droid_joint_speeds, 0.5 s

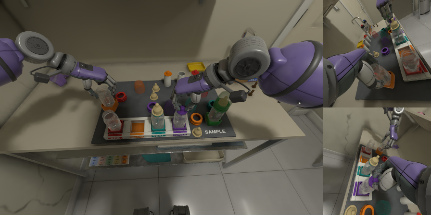R joints 95 58 -70 126 83 -61 -2, 418 -91 155, 0 0 -100, 38 93 0, 12, tips 15 34 124, 24 61 125, 6 60 124, -10 43 56. L joints 121 61 -103 95 117 -52 -47, 518 213 134, 0 1 -100, -34 94 1, 44, tips 15 -17 124, 24 -76 125, 6 -76 125, -10 -40 64. Torso joints 415. Base. Head -3 53. Camera 167 -3 488, 61 -3 -80, -5 -100 0

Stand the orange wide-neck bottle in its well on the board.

[0.23, -0.10, 0.06, -0.54, 0.08, -0.13, 0.04, 0.77, 0.000, -0.011, 0.002, 0.001, 0.012, 0.000, 0.000, 0.010, 0.002, 0.000, -0.006, 0.012, 0.61, -0.10, -0.02, 0.47, -0.17, -0.25, 1.06, 0.71, 0.000, -0.006, -0.001, -0.001, 0.006, -0.001, 0.000, 0.007, -0.001, 0.000, -0.003, -0.009, -0.002, 0.000, 0.000, 0.000, 0.00, 0.00]
